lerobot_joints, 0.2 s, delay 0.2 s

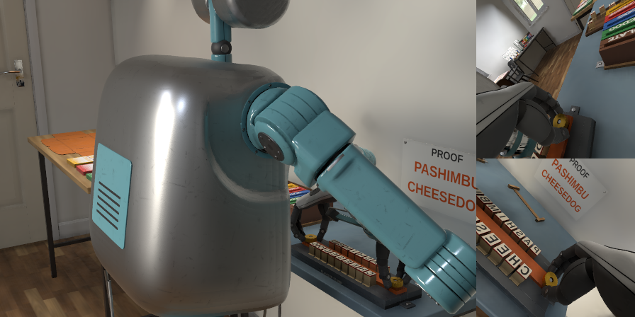R joints 42 44 -70 133 7 -88 74, 398 -143 45, 3 0 -100, 100 5 3, 26, tips 15 24 124, 24 65 126, 6 66 126. L joints 88 17 -107 86 100 -101 -148, 397 149 45, -2 2 -100, 78 -63 -2, 25, tips 14 -25 125, 24 -65 125, 6 -65 125. Torso joints 256. Base. Camera -433 -982 589, 47 85 -24, 87 -49 -3
{"right_j1.pos": 41.6, "right_j2.pos": 44.0, "right_j3.pos": -70.5, "right_j4.pos": 133.2, "right_j5.pos": 7.2, "right_j6.pos": -87.8, "right_j7.pos": 73.6, "right_grip.pos": 27, "right_thumb_x.pos": 15.3, "right_thumb_y.pos": 24.4, "right_thumb_z.pos": 124.5, "right_index_x.pos": 24.3, "right_index_y.pos": 64.9, "right_index_z.pos": 125.6, "right_middle_x.pos": 5.9, "right_middle_y.pos": 65.5, "right_middle_z.pos": 125.6, "left_j1.pos": 87.8, "left_j2.pos": 17.5, "left_j3.pos": -107.4, "left_j4.pos": 86.2, "left_j5.pos": 99.7, "left_j6.pos": -101.3, "left_j7.pos": -148.2, "left_grip.pos": 26, "left_thumb_x.pos": 13.6, "left_thumb_y.pos": -24.8, "left_thumb_z.pos": 124.7, "left_index_x.pos": 23.6, "left_index_y.pos": -65.1, "left_index_z.pos": 125.4, "left_middle_x.pos": 5.9, "left_middle_y.pos": -65.4, "left_middle_z.pos": 125.3, "t1.pos": 255.8, "forward.pos": 0.0, "left.pos": 0.0, "turn_left.pos": 0.0}

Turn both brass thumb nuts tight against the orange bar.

{"right_j1.pos": 55.1, "right_j2.pos": 58.4, "right_j3.pos": -77.6, "right_j4.pos": 127.4, "right_j5.pos": 40.1, "right_j6.pos": -47.6, "right_j7.pos": 25.8, "right_grip.pos": 35, "right_thumb_x.pos": 13.9, "right_thumb_y.pos": 21.8, "right_thumb_z.pos": 124.4, "right_index_x.pos": 23.9, "right_index_y.pos": 70.0, "right_index_z.pos": 125.3, "right_middle_x.pos": 5.9, "right_middle_y.pos": 70.4, "right_middle_z.pos": 125.6, "left_j1.pos": 83.9, "left_j2.pos": 28.4, "left_j3.pos": -99.8, "left_j4.pos": 83.7, "left_j5.pos": 112.3, "left_j6.pos": -89.0, "left_j7.pos": -118.9, "left_grip.pos": 36, "left_thumb_x.pos": 14.6, "left_thumb_y.pos": -21.7, "left_thumb_z.pos": 124.7, "left_index_x.pos": 23.6, "left_index_y.pos": -71.4, "left_index_z.pos": 125.3, "left_middle_x.pos": 5.9, "left_middle_y.pos": -71.6, "left_middle_z.pos": 125.2, "t1.pos": 255.5, "forward.pos": 0.0, "left.pos": 0.2, "turn_left.pos": 0.0}
